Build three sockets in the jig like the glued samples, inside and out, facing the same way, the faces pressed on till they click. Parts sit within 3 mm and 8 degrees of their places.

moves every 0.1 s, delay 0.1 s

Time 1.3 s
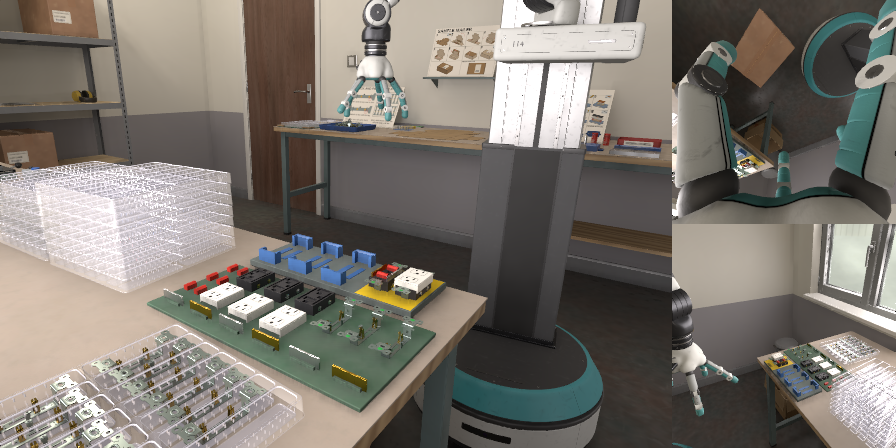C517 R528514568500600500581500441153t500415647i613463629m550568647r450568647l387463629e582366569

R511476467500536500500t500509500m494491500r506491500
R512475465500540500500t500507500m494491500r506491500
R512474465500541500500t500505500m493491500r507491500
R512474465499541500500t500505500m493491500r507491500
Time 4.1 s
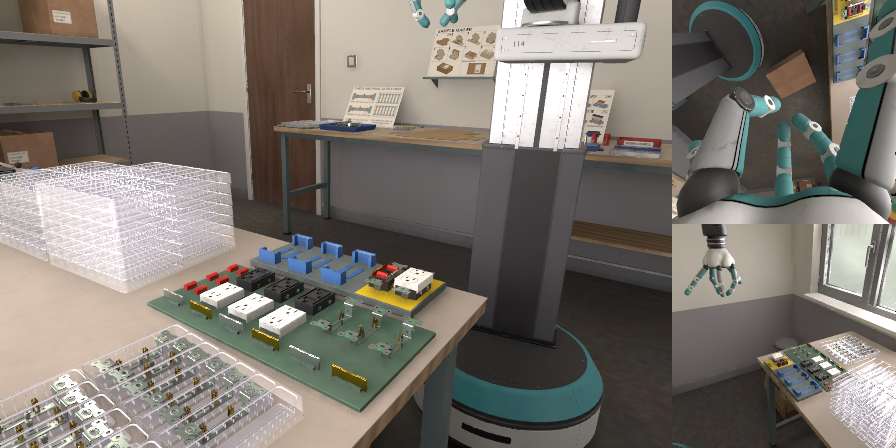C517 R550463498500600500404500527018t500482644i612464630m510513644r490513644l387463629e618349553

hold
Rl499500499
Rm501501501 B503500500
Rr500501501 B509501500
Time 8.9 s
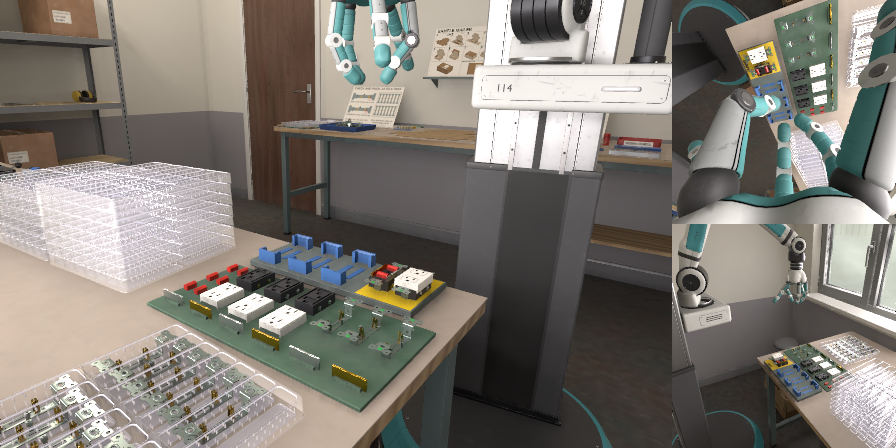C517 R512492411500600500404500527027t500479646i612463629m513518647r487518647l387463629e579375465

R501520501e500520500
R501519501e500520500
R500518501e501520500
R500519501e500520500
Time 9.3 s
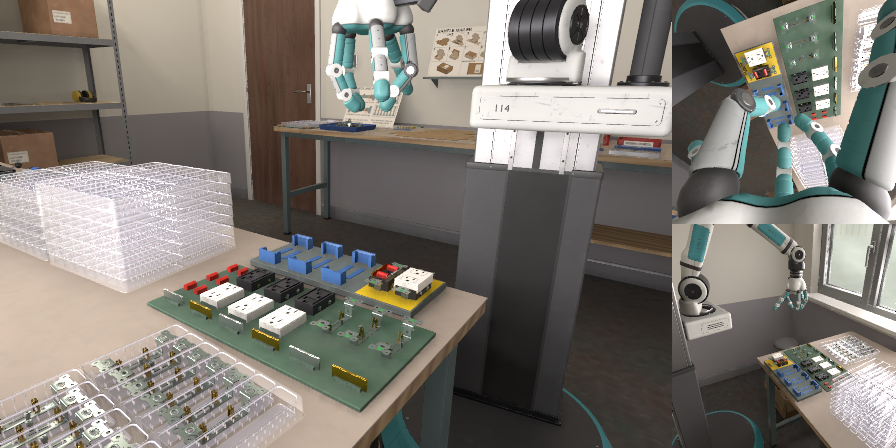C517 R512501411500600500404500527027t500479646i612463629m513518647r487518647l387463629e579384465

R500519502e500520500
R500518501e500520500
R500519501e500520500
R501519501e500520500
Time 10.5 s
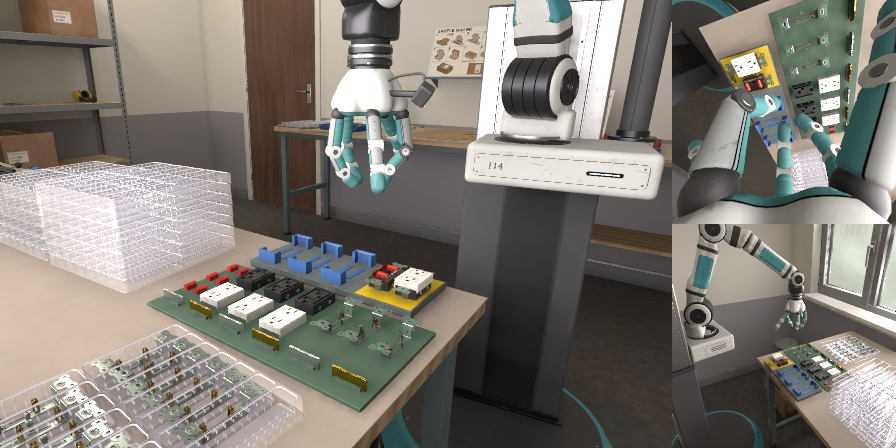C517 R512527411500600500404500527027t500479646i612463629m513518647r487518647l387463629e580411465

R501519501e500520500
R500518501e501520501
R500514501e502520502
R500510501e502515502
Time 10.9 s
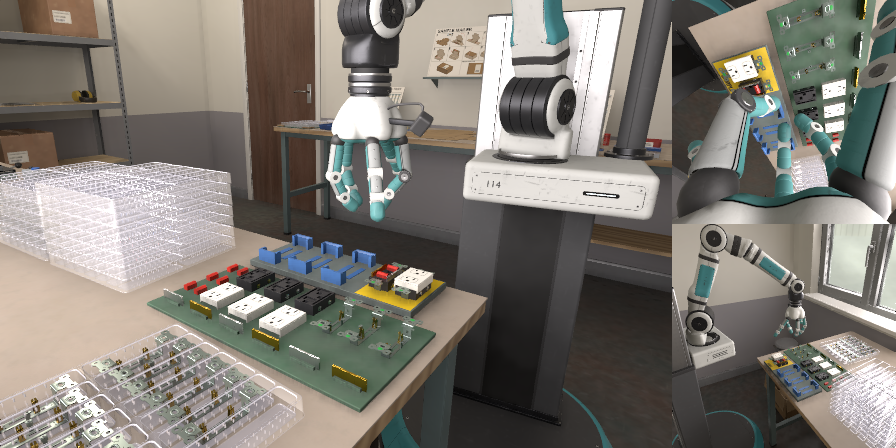C517 R512536411501600500404500527027t500479646i612463629m513518647r487518647l387463629e580420465

R500506501e501508501
hold
hold
hold
hold
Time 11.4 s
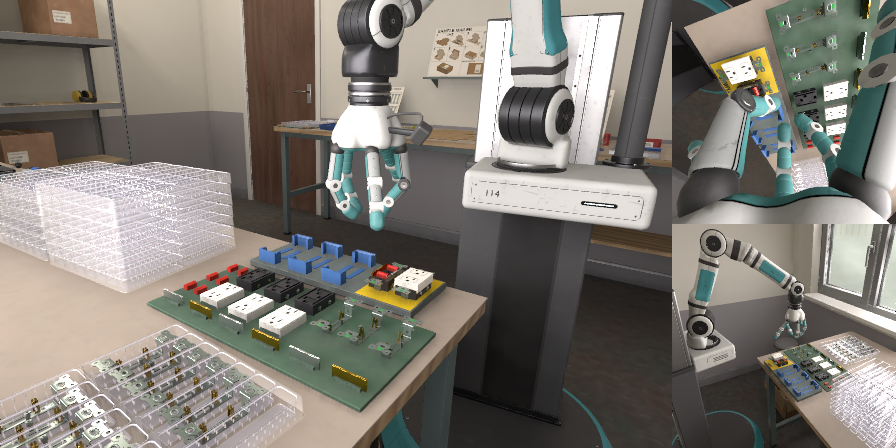C517 R512538411500600500404500527027t500479646i612463629m513518647r487518647l387463629e580424465

R504499491
R509498480500501500500
R515499467500502500500
R518503459500503500500
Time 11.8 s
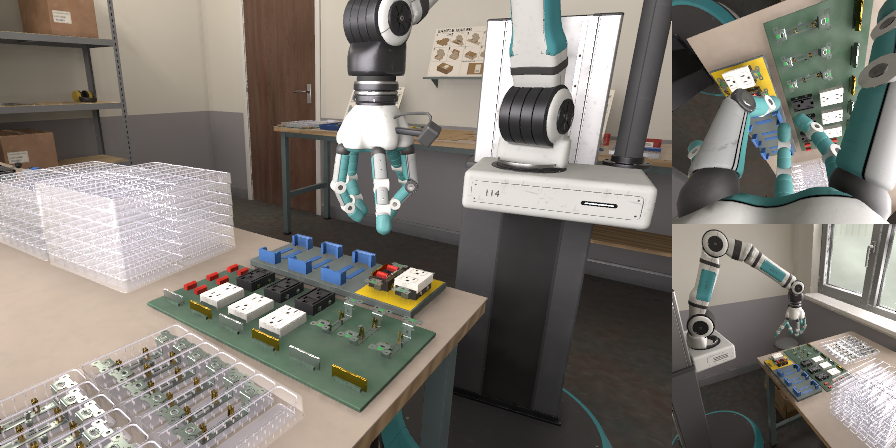C517 R514538404500600500404500529027t500479646i612463629m513518647r487518647l387463629e580424464

R517514461
R514526468499501500500
R509533479499501500500
R505535489499501500500
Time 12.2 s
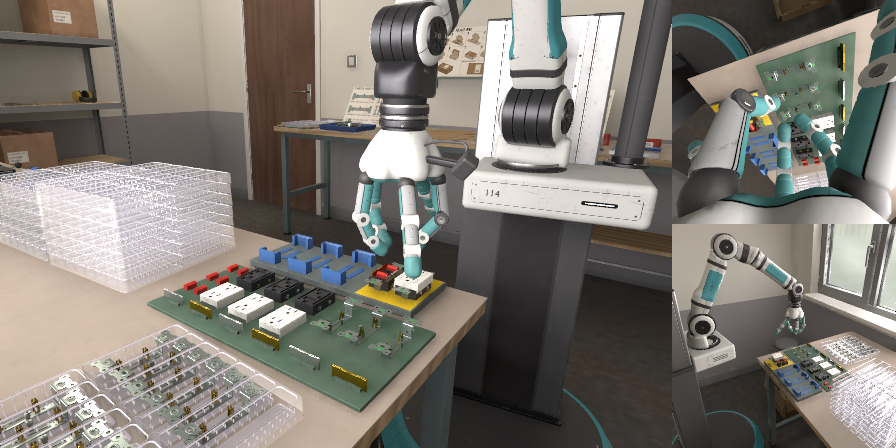C517 R521546388500600501405500531027t500479646i612463629m513518647r487518647l387463629e577428454

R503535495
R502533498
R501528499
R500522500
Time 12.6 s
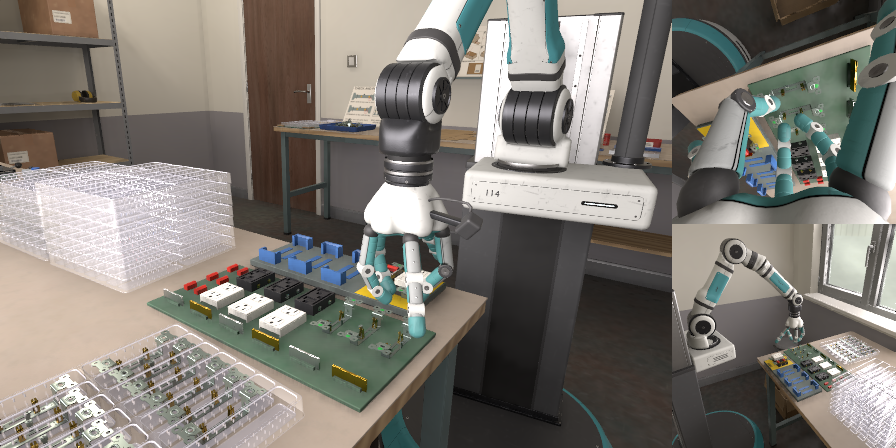C517 R522561385500600500405500532027t500479646i612463629m513518647r487518647l387463629e572433446

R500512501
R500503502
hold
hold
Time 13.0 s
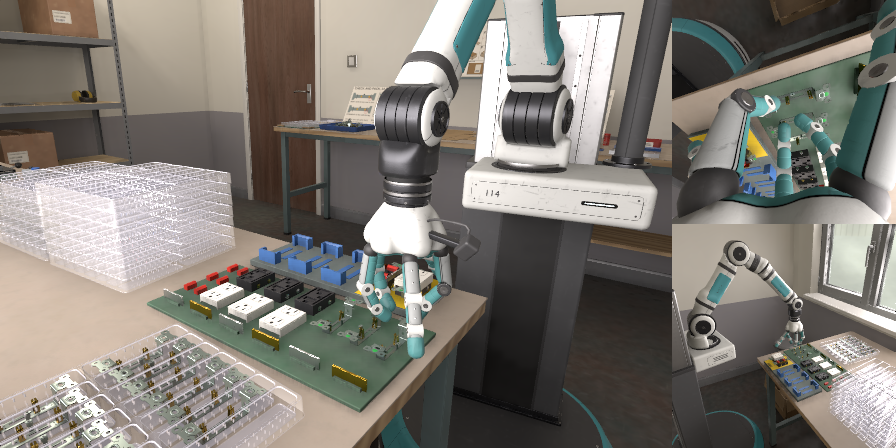C517 R522566385500600500405500532027t500479646i612463629m513518647r487518647l387463629e570435444

hold
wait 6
R494498496497500503500
R488497492494500505500
R487498492494499505500
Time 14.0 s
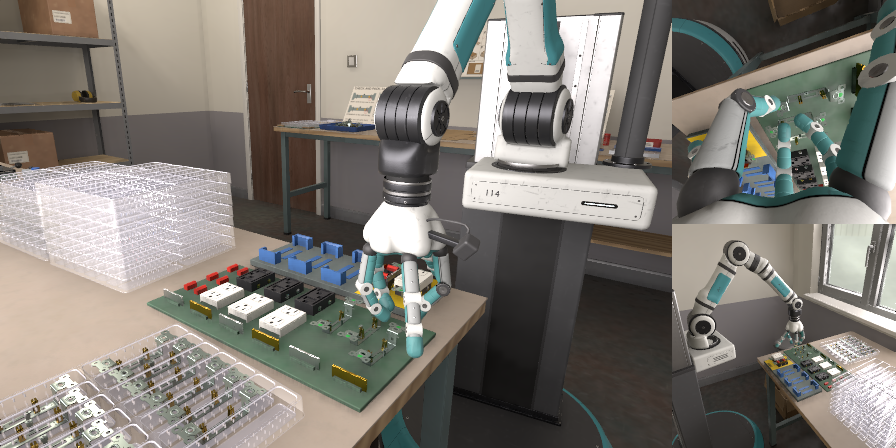C517 R521566384498600498405499532027t500479646i612463629m513518647r487518647l387463629e570435444

R488501493494499504500
R493501496496500503500
hold
hold
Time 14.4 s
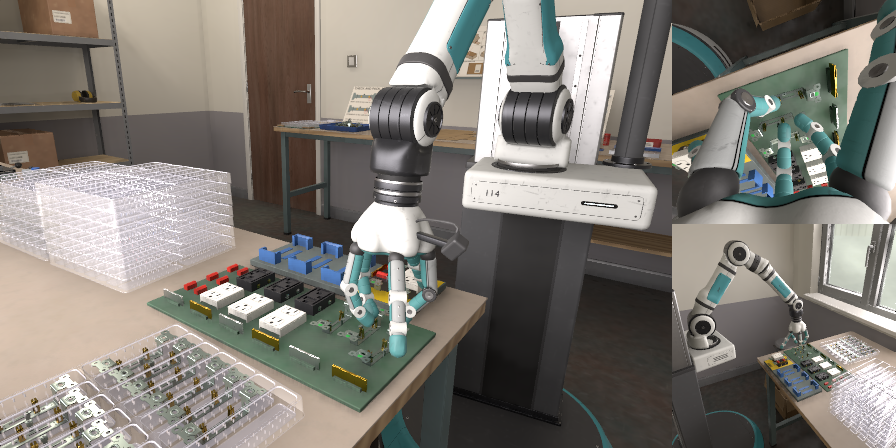C517 R516566381492599491405496531027t500479646i612463629m513518647r487518647l387463629e569435444

hold
hold
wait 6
R500506501
R501512501
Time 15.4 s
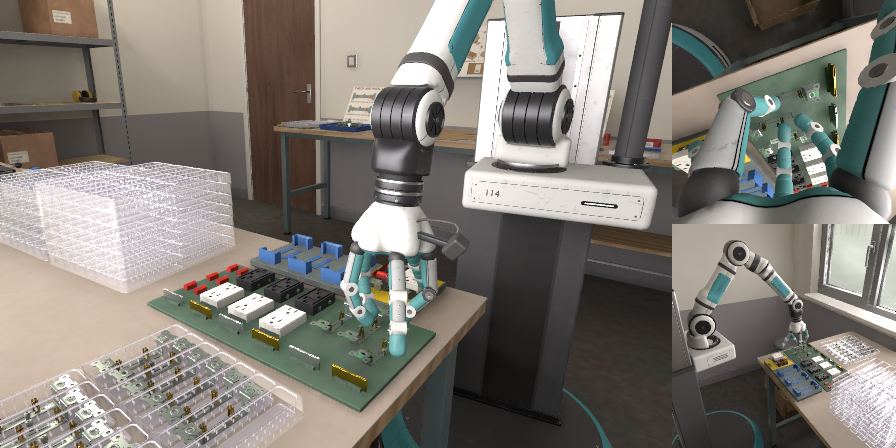C517 R516566381492599490405495532027t500479646i612463629m513518647r487518647l387463629e569435444

R501514501500499500500
R501514501
R500512501
R500509501
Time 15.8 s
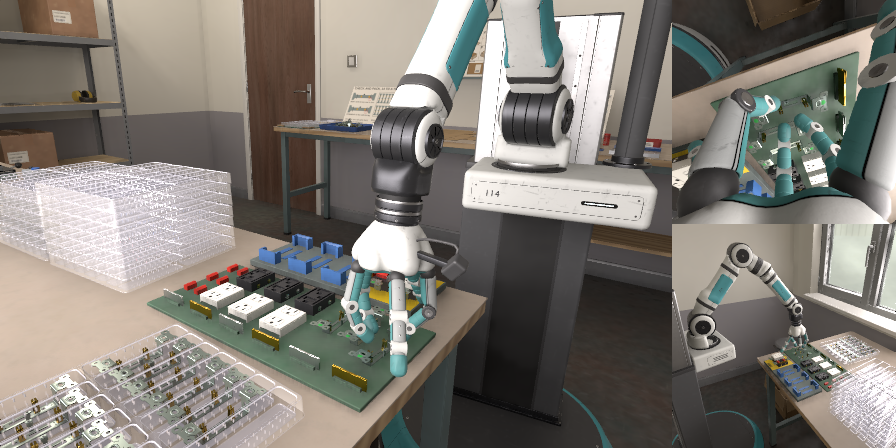C517 R516573381492599490405495531027t500479646i612463629m513518647r487518647l387463629e567437442

R500505501
hold
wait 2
Rt500510501i499500500r504494500l496499496
hold
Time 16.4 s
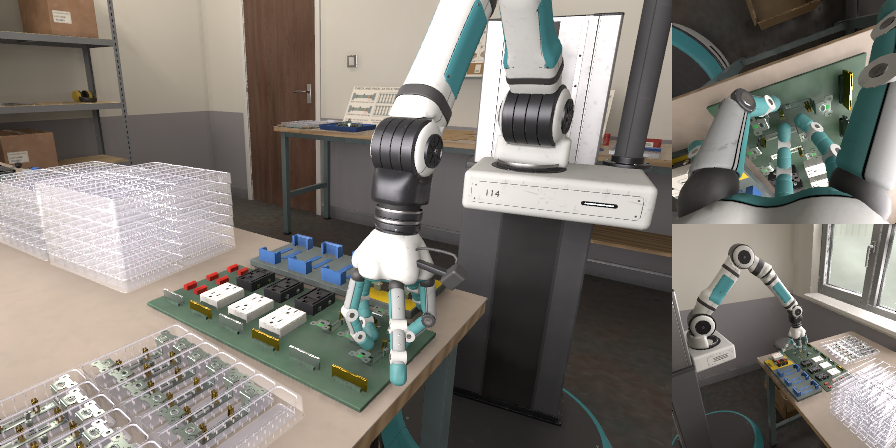C517 R516575381492599490405495531027t500479646i612463629m513518647r487518647l387463629e566438440

Rt500510501r504494500
Rt500507499r504494499
Rr505494499
Rr505493498
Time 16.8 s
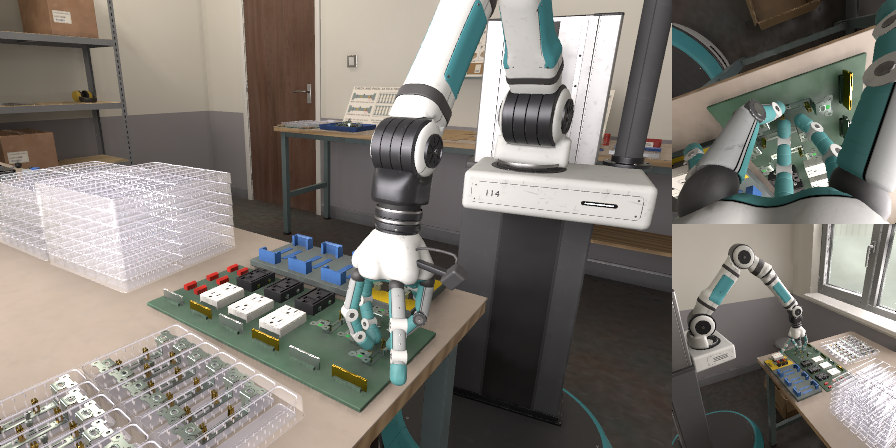C517 R516575381492599490405495531015t500490648i611464629m513518647r492512647l383462625e566438440

Rr505493497
Rt500503499r505492497
Rt500504498r506491496
Rt500506497r506490495
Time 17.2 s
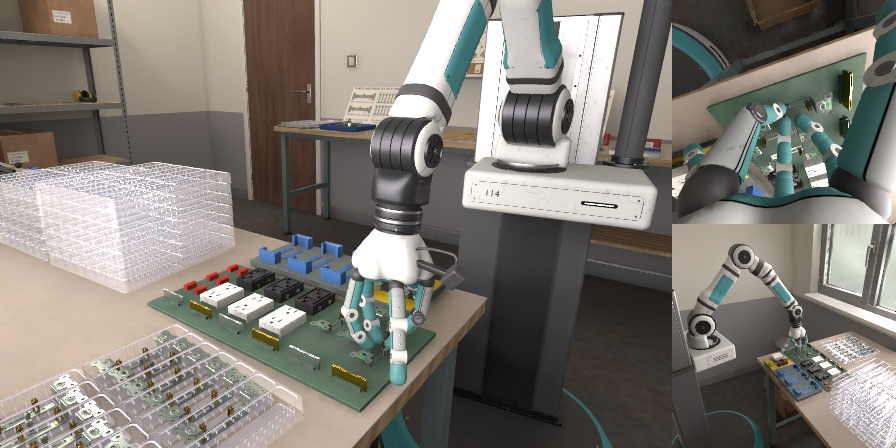C517 R516575381492599490405495531012t500490648i611464629m513518647r494508647l383462625e566438440

Rt500508496r507488492
Rt500509494
R500497501
R500487503
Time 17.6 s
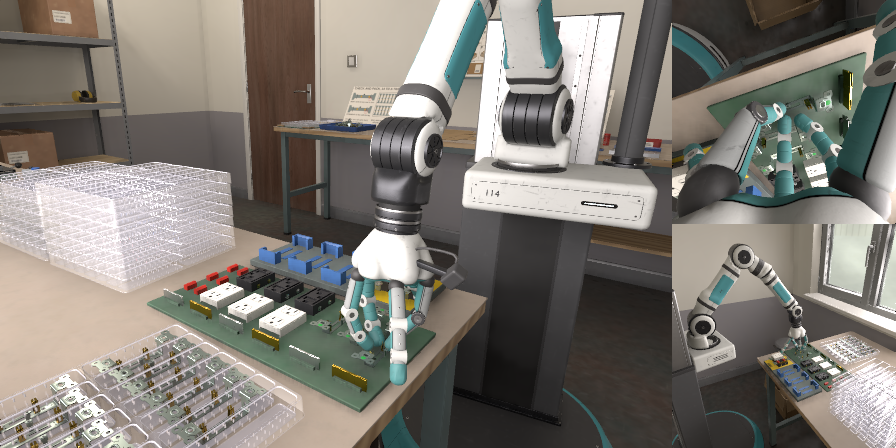C517 R516575381492599490405495531010t500490648i611464629m513518647r496507647l383462625e566438440

R499476508
R497473523
R495477539
R493486549
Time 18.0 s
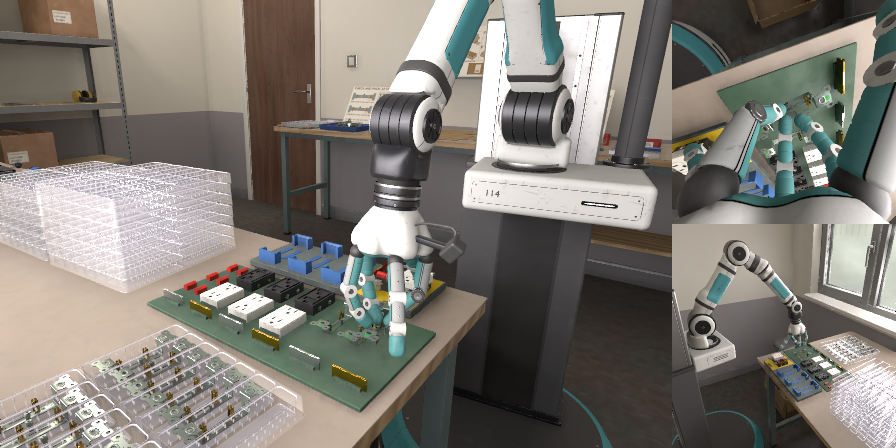C517 R516567386492599490405495531010t500491647i611464629m513518647r497508647l383462625e570433447

R492494555
R492498557500501499500
R492499558
R492500558
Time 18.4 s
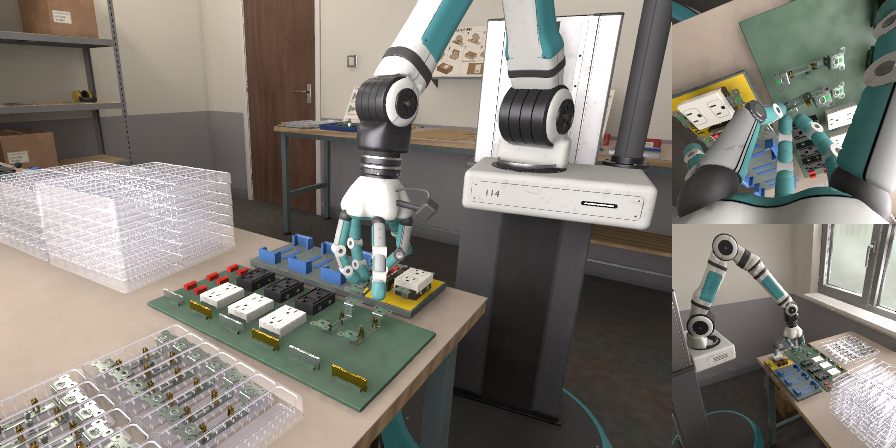C517 R513563409492599489405496531010t500491647i611464629m513518647r497508647l383462625e573427460

R492500558
R493502556
R494506550
R495512535
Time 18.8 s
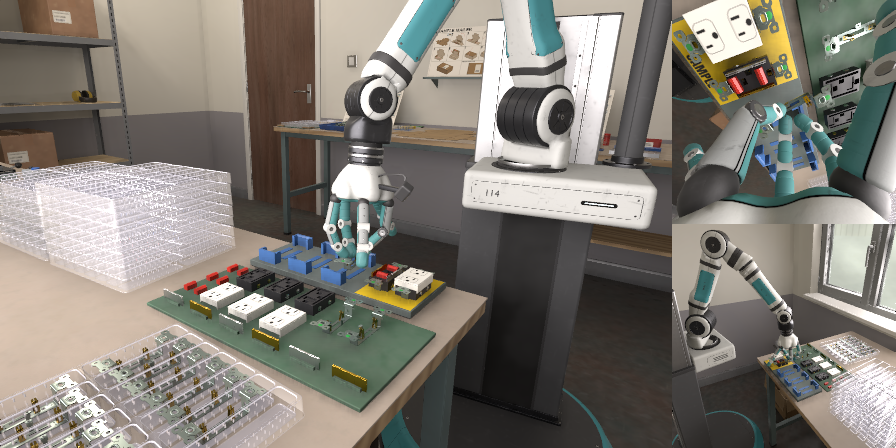C517 R509563434493599489405497531010t500491647i611464629m513518647r497508647l383462625e575425470

R497516519
R499511508
hold
hold
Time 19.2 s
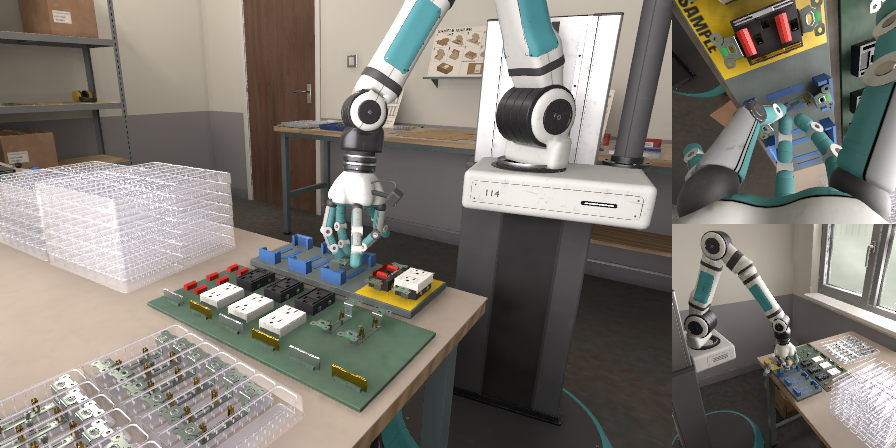C517 R508569445493599489405497531010t500491647i611464629m513518647r497508647l383462625e571426471

hold
R500500500
hold
hold
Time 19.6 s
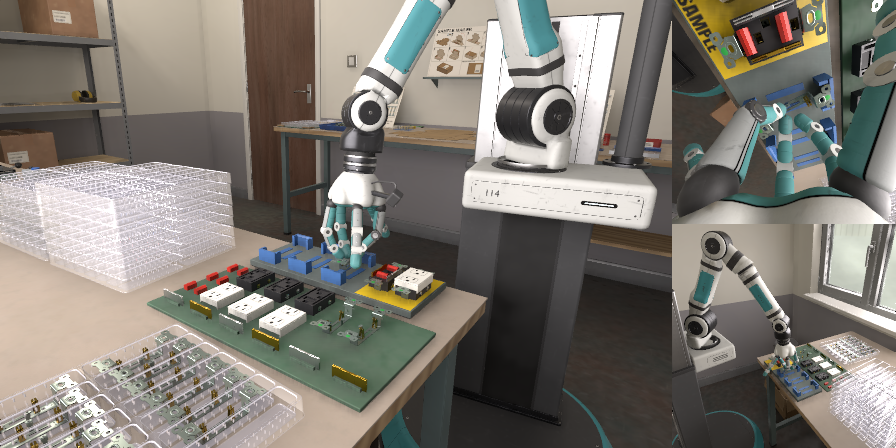C517 R508569445493599490405496531010t500491647i611464629m513518647r497508647l383462625e571426471

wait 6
R500499500
hold
hold
hold
R501500500
hold
hold
R500499500
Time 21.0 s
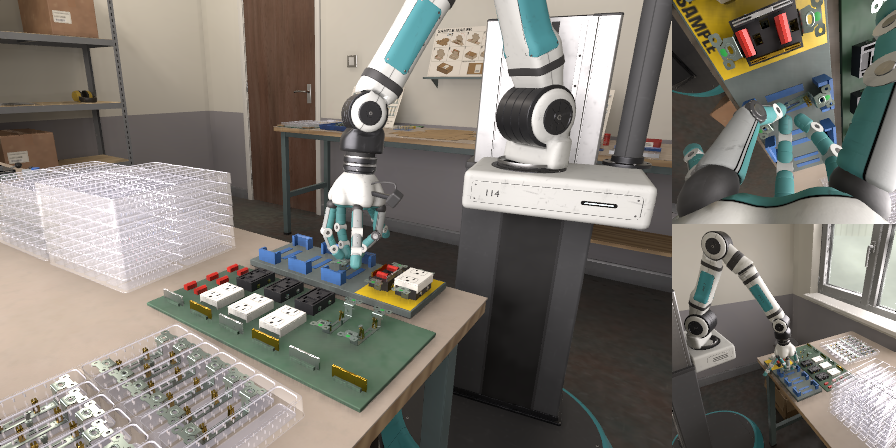C517 R508569444493599490405496531010t500491647i611464629m513518647r497508647l383462625e571426471

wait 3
R501500501500505501500
R501501500500510502500
R501501500500511502500
R501502500500510502500
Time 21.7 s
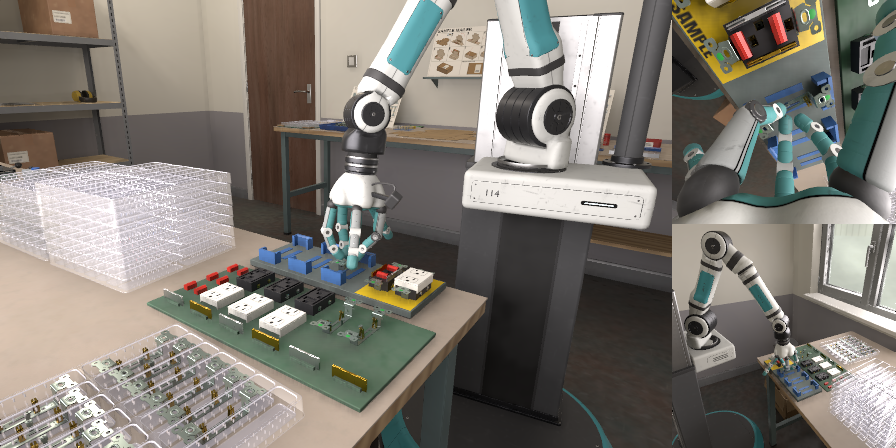C517 R508569444490599491408495539010t500491647i611464629m513518647r497508647l383462625e571426471

R501503500500507501500
R501504501
R500505501
R500505500
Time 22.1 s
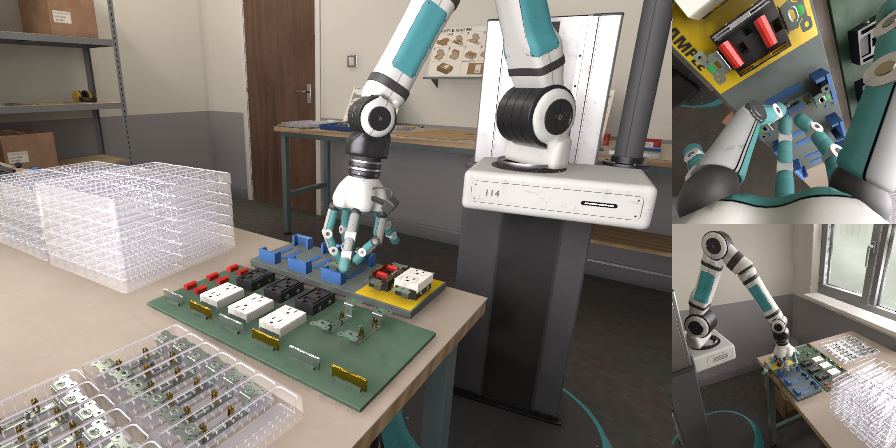C517 R508571444488599492412493548010t500491647i611464629m513518647r497508647l383462625e571426470

R500504500
R501502501
R501501501
hold
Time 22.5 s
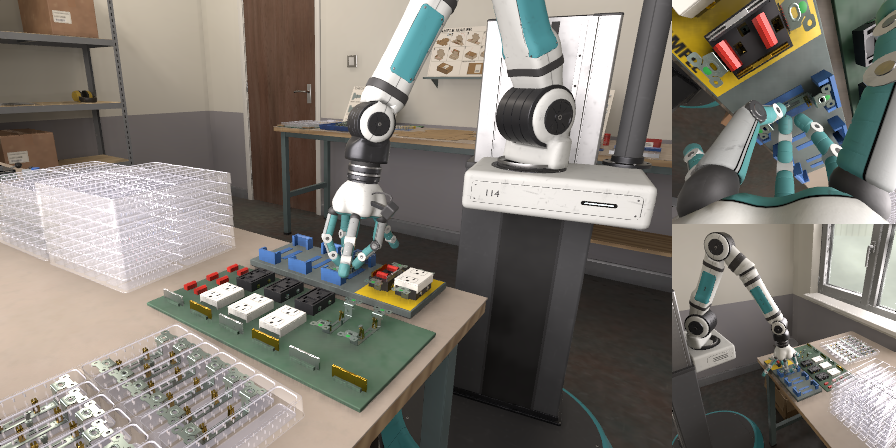C517 R508573444488599492412494548010t500491647i611464629m513518647r497508647l383462625e569427470

hold
hold
Rt500490499r496506501
hold
Rt500490499r496506501
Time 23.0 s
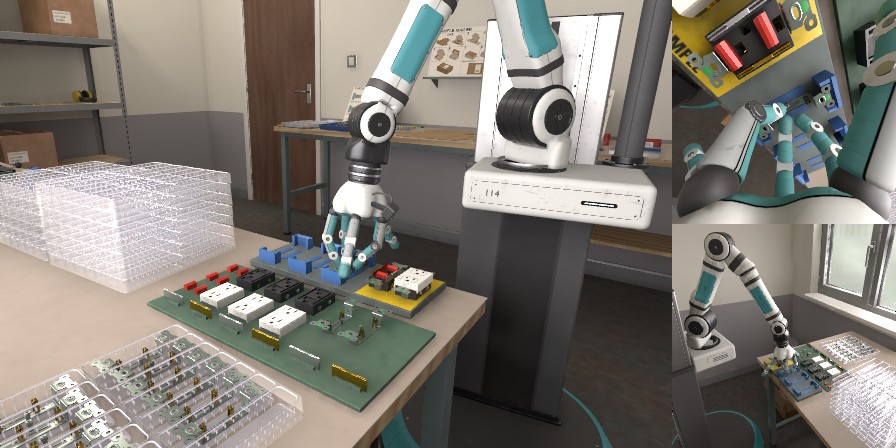C517 R508573444488599492412493548011t500489646i611464629m513518647r497508647l383462625e569427470

Rt500493500r495506500
Rt500499501r496504500
Rt500501501r497502499
Rt500503501
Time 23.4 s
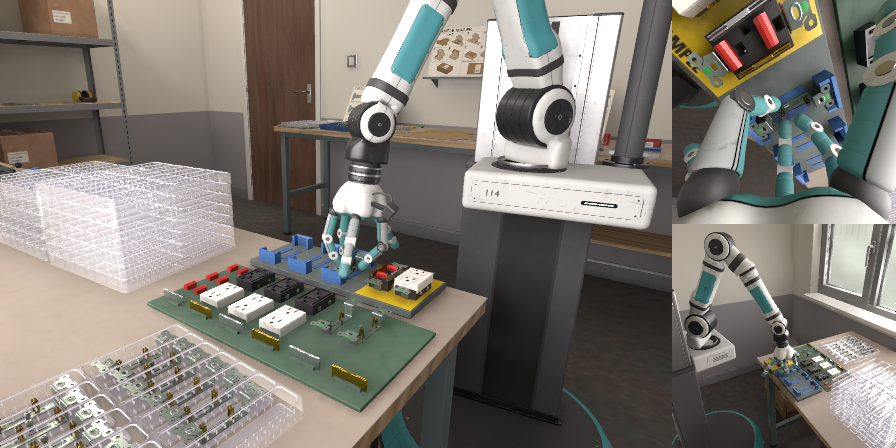C517 R508573444488599492412493548024t500479646i611464629m513518647r491514647l383462625e569427470

hold
hold
Rr499500500
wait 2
R499488496501499500500l499499498
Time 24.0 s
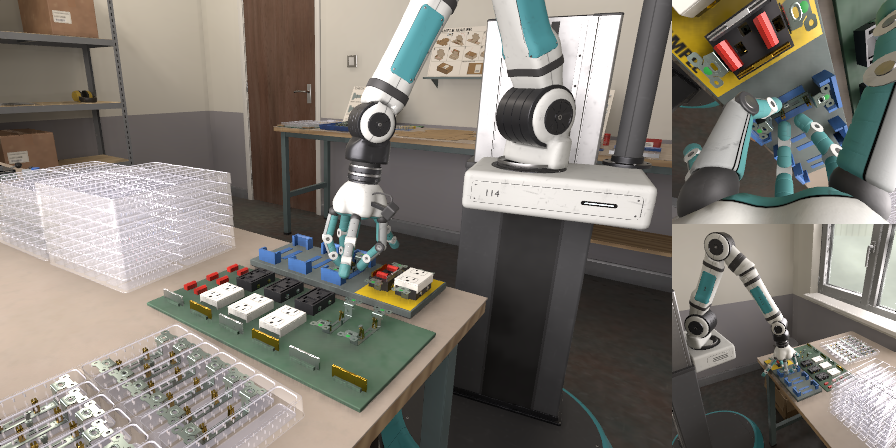C517 R508573444488599492412493548023t500482647i611464629m513518647r489515647l383462625e569427470

R498477489502498499500
R496480471504496497500l498499498
R493490452506494494500l496499496
R492497442507492493500l496499496
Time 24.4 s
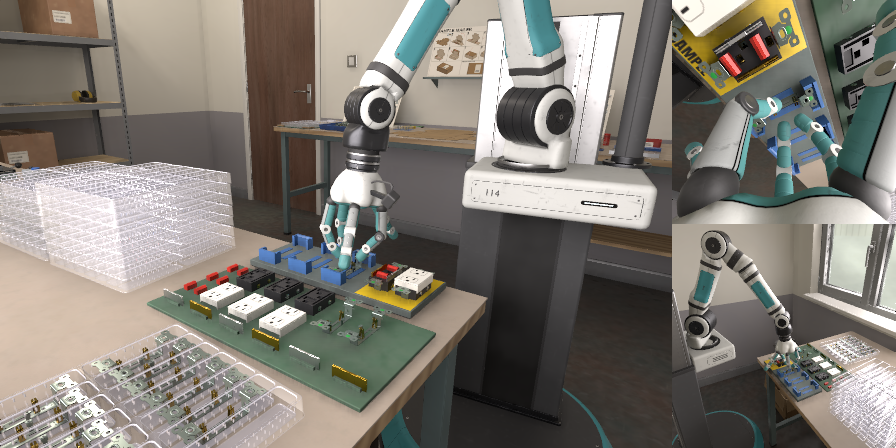C517 R507566438490599495411494544023t500482647i611464629m513518647r489515647l385462626e572426468

R491499440507491493500
R492500441507492492500l501500500
R493502446506493493500l501500500
R495508461503494495500l500500499
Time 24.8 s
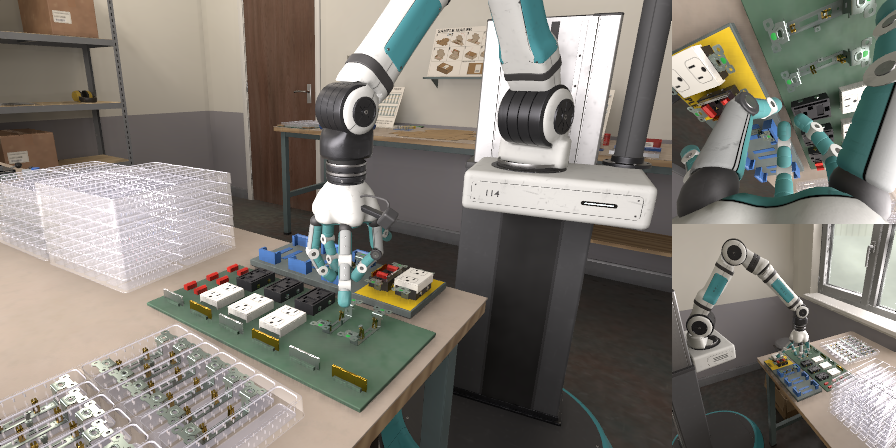C517 R504565412502600506405500533023t500482647i611464629m513518647r489515647l382461623e563434453

R497512478501497497500l496499496
R498508492500499499500l496499496
hold
R501499501
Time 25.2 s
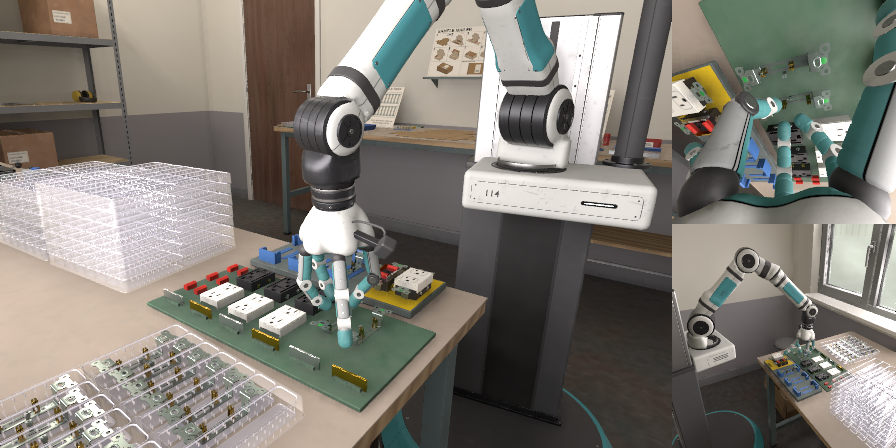C517 R502569400507599511404504527023t500482647i611464629m513518647r489515647l383462625e557442444

R501499501500500500500
hold
hold
R500505501l501501501
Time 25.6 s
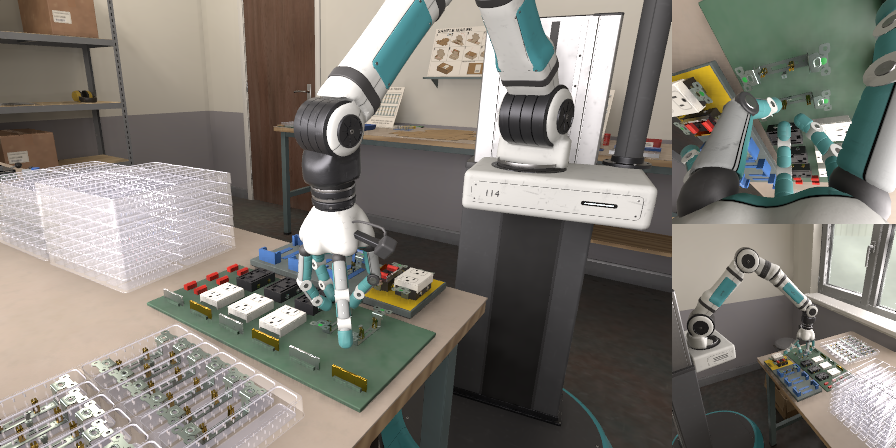C517 R502569400507599511404504527023t500482647i611464629m513518647r489515647l381461623e557442444

R500511500
R500512500l502501502
R500510501l504501504
Rl504501504
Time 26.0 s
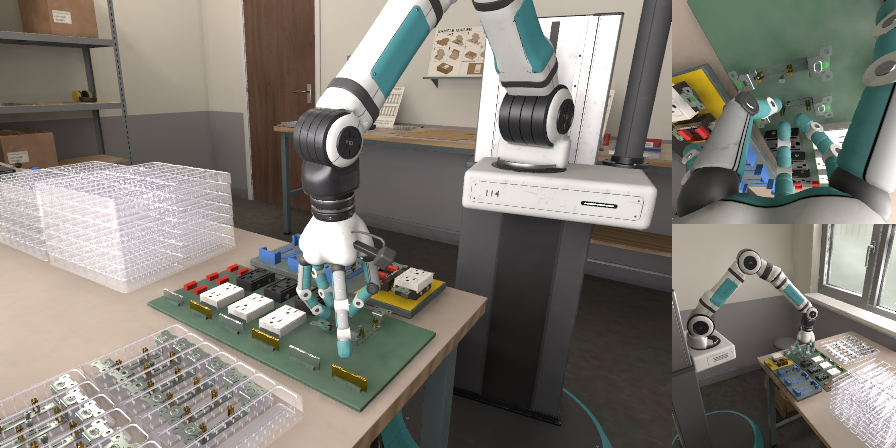C517 R502573400507599511404504527023t500482647i611464629m513518647r489515647l383463625e555443443

Rl504501503
Rl503501502
hold
Rt500509500r504494500
Rt500510500
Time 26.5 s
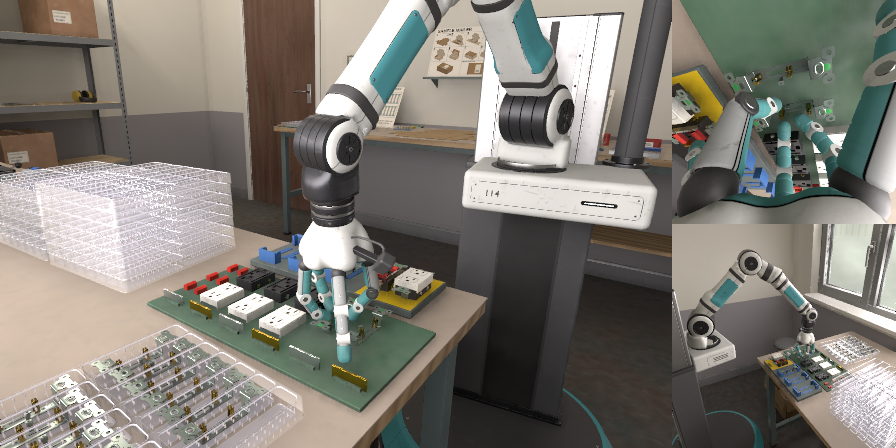C517 R502575400507599511404504527023t500482647i611464629m513518647r489515647l389464629e555444442

Rr504494500
Rr505493498
hold
Rt500503499r506492497
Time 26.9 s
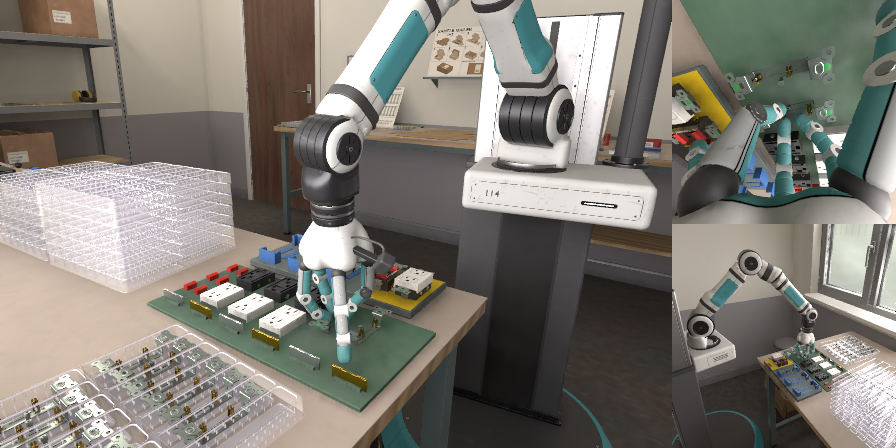C517 R502575400507599511404504527013t500491647i611464629m513518647r493510647l389464630e555444442

Rt500504498r506492496
Rt500506497r506491495
Rt500507496r508489493
Rt500509496r508487491
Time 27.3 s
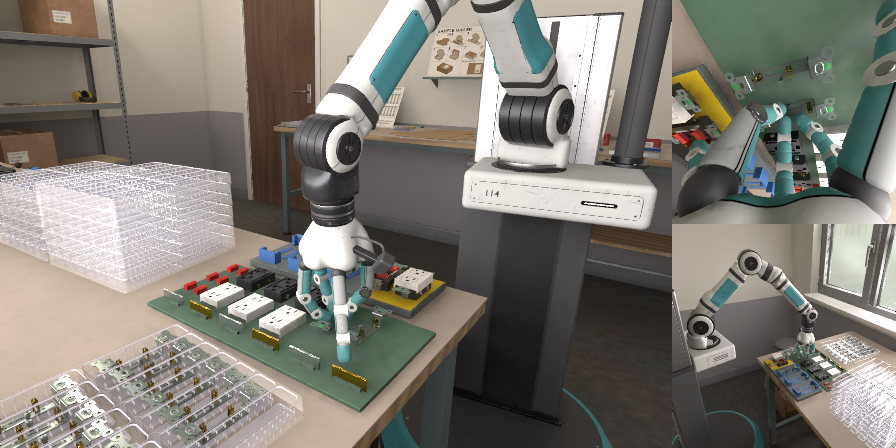C517 R502575400507599511404504527011t500490647i611464629m513518647r495508648l389464630e555444442

Rt500510495
hold
hold
R500489502
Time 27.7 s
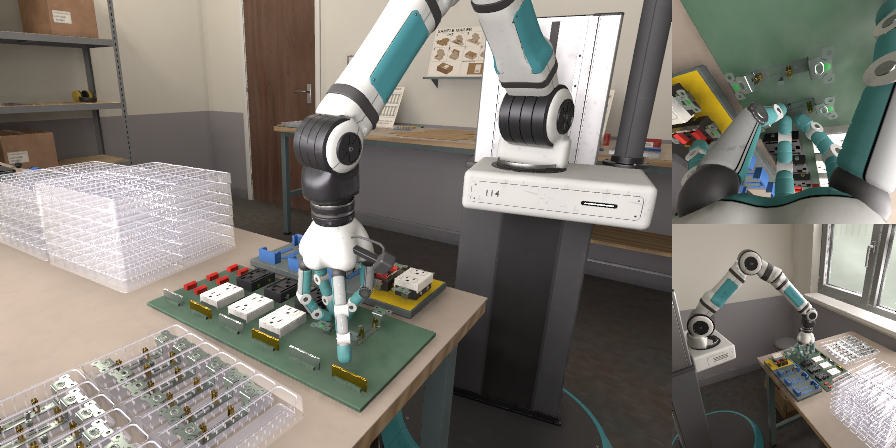C517 R502575400507599511404504527010t500491647i611464629m513518647r496508647l389464630e555444442

R499478506
R497474518500501500500
R495476532500502500500
R493483543500502500500
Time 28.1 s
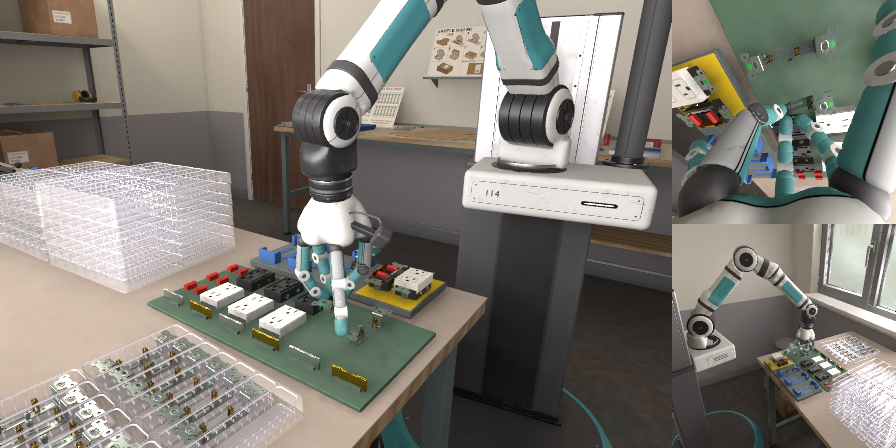C517 R501566405507599510404503528010t500491647i611464629m513518647r497508647l389464630e558440446

R491492549500502500500
R491497551500503500500
R491499552501503500500
R491499553501503500500
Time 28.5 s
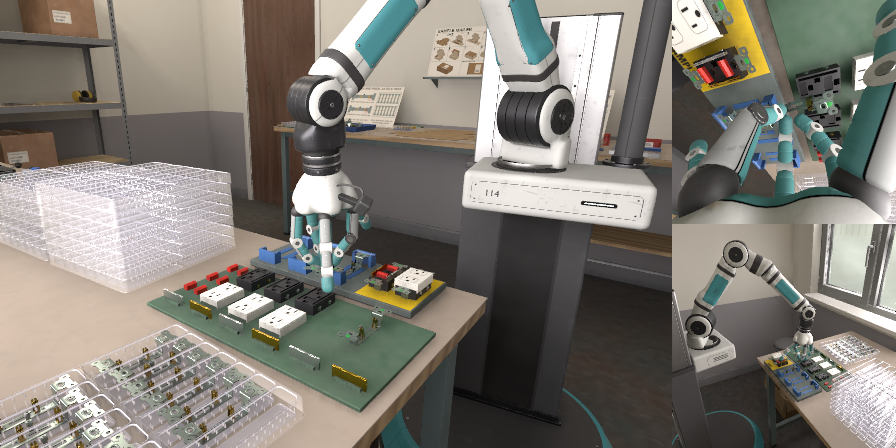C517 R497563427507599510405504532010t500491647i611464629m513518647r497508647l389464630e560434457

R491500552500503500500
R491503549501502500500
R493507543501502500500
R495512529
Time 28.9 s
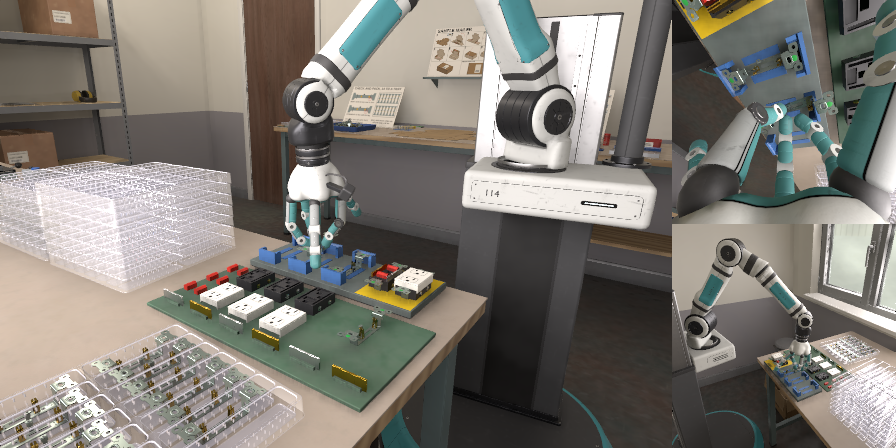C517 R493564449508599510407504536010t500491647i611464629m513518647r497508647l389464630e559432466

R498514515501501501500
R500510506
hold
hold
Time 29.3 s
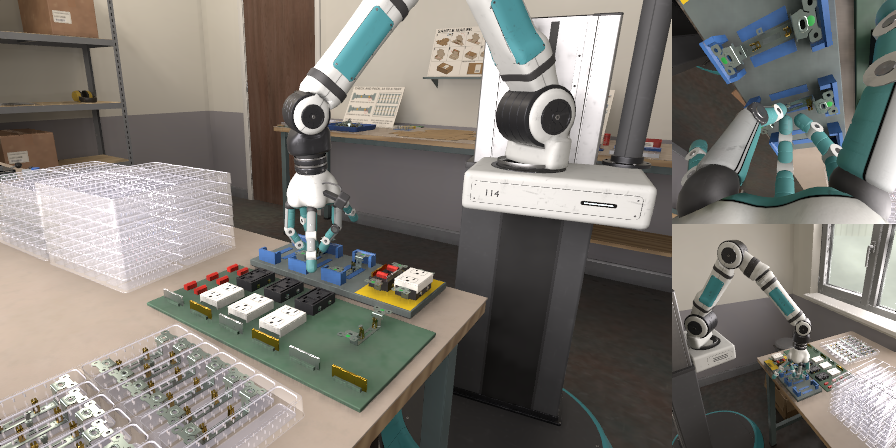C517 R492569455507599510407503537010t500491647i611464629m513518647r497508647l389464630e556434469

hold
hold
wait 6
R501500501499506500500
R501502502498511500500
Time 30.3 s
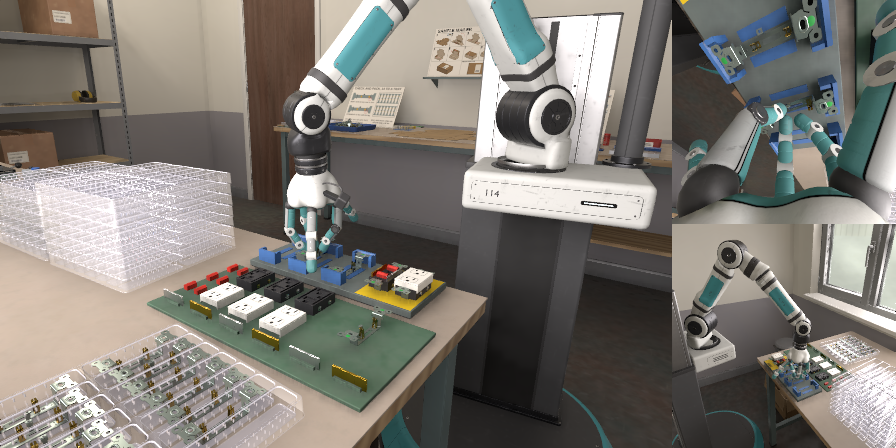C517 R492569455507599510408503538010t500491647i611464629m513518647r497508647l389464630e556434469

R501504501498508500500
R501505501
R501504501
R501504500500500501500
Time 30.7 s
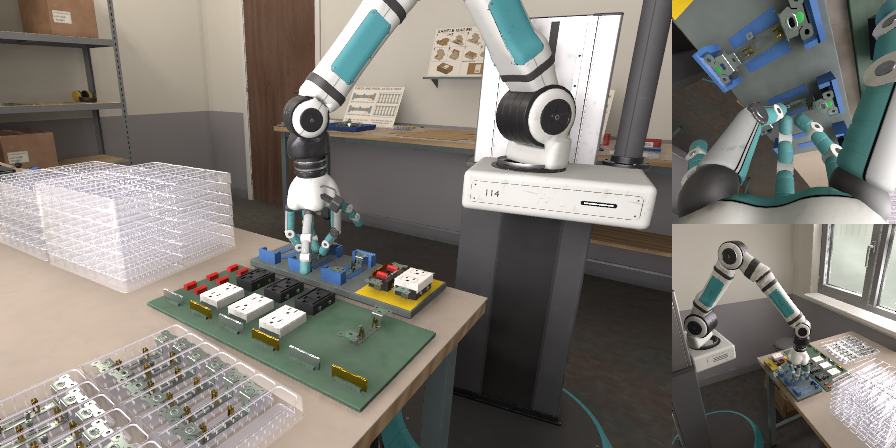C517 R492571456508599507412504547010t500491647i611464629m513518647r497508647l389464630e554434469

R501503500
R500502501
R500501501
hold
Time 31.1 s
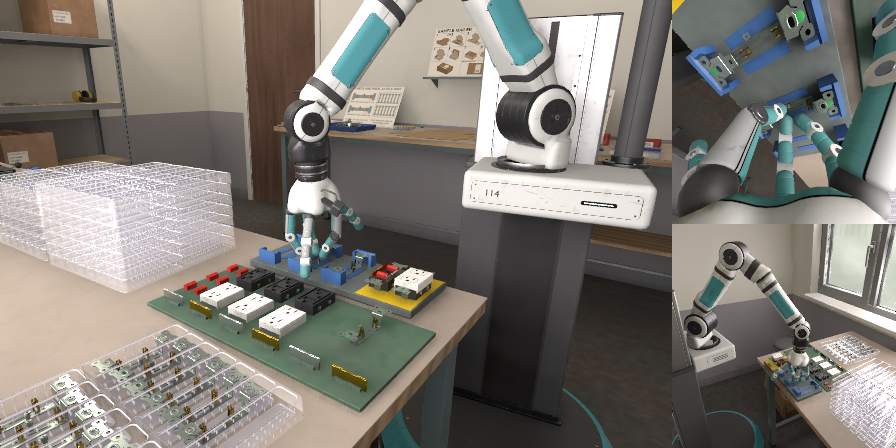C517 R492573456508599507412503547010t500491647i611464629m513518647r497508647l389464630e554435469

Rt500501499r500496498
Rt500502498r499494496
Rt500491499r494504501
Rt500490499r494505501
Rt500490499r496506501
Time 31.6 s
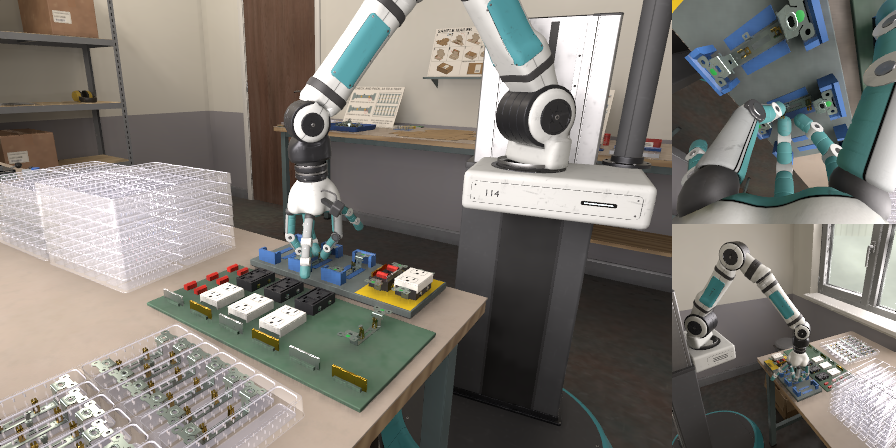C517 R492573456508599507412503547014t500487647i611464629m513518647r494509647l389464630e554435469

Rt500492500r497507500
Rt500498500r498504499
Rt500502500r499502499
Rr499500500
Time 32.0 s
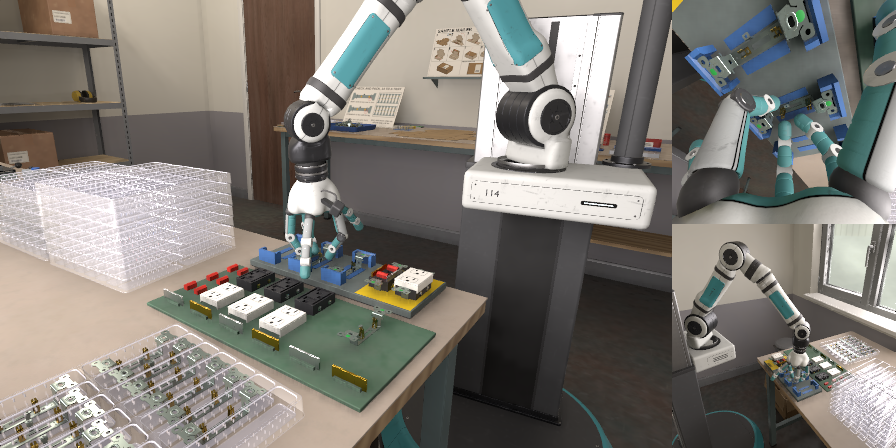C517 R492573456508599507412503547025t500478646i611464629m513518647r490515647l389464630e554435469

hold
hold
hold
R501488498500498500500
R502477495500493499500
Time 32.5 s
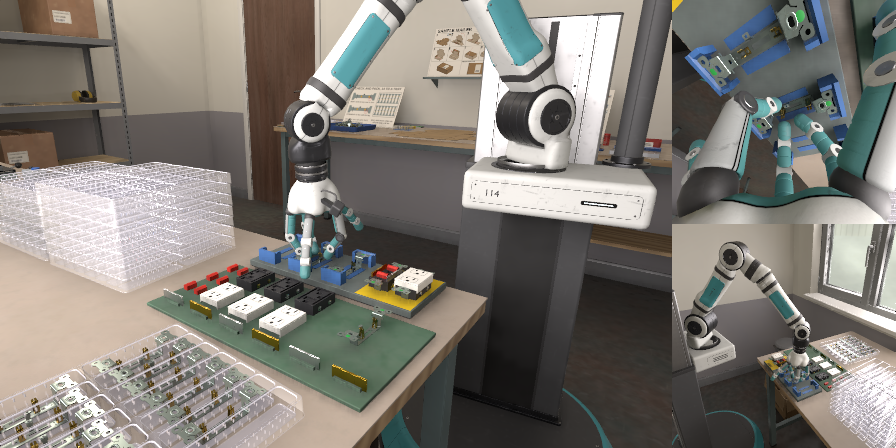C517 R492573456508599507412503547023t500481646i611464629m513518647r489515647l389464630e554435469

R505480487498480499500
R507489478497468498500
R508496473497462497500
R508499471496459498500
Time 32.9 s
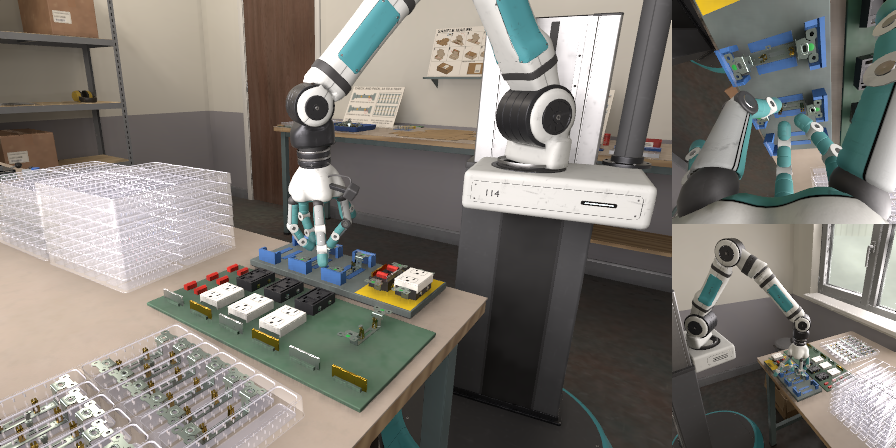C517 R494565450507599507402506519023t500481646i611464629m513518647r489515647l389464630e559432468

R509500472496459498500
R509499472497459498500
R508499472497459498500
R508499472497459498500
